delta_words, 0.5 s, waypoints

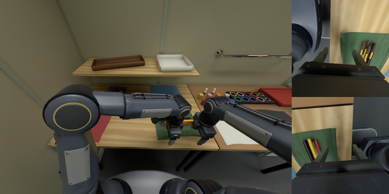R 266 492 248, 0 100 0, 0 0 -100, 80. L 122 492 247, 0 100 0, 0 0 100, 80. Base. Head 0 42. Camera 549, 0 67 74, 100 0 0

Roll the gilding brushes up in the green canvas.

R right 6 down 1 away 191 tipaway 0 close 50 L left 10 down 2 away 191 tipaway 0 close 50 B500500500 E500500
